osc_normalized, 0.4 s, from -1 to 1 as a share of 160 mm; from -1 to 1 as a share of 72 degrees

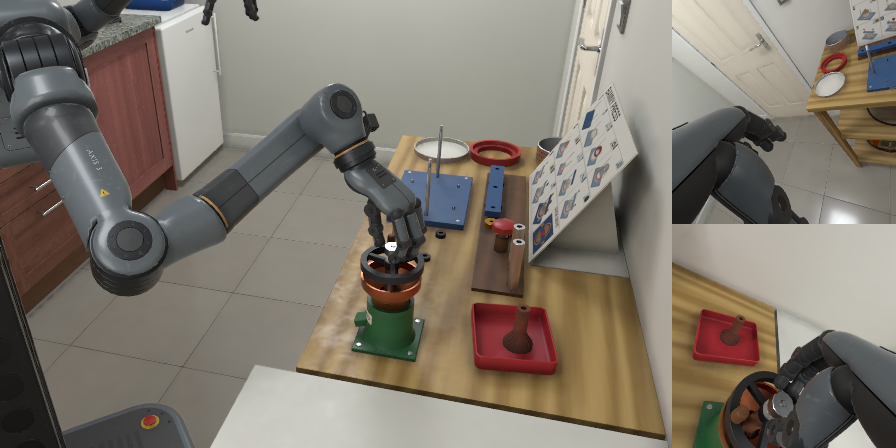R 493 -480 184, 2 0 -100, 37 -93 0, 32, tips 14 23 123, 26 70 124, 6 74 125, -15 69 121. L 526 301 375, 0 0 -100, -100 0 0, 96, tips 17 13 122, 29 -106 123, 6 -107 125, -18 -107 121. Camera 23 -1182 705, 40 77 -50, 88 -47 -1

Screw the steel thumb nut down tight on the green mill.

[-0.007, 0.000, 0.167, 0.000, 0.000, 0.000, 0.07, 0.001, 0.006, 0.007, 0.003, -0.006, 0.002, 0.000, -0.011, 0.000, -0.001, 0.009, 0.000, 0.000, 0.000, 0.000, 0.000, 0.000, 0.000, -1.00, 0.000, 0.000, 0.000, 0.000, 0.000, 0.000, 0.000, 0.000, 0.000, 0.000, 0.000, 0.000]
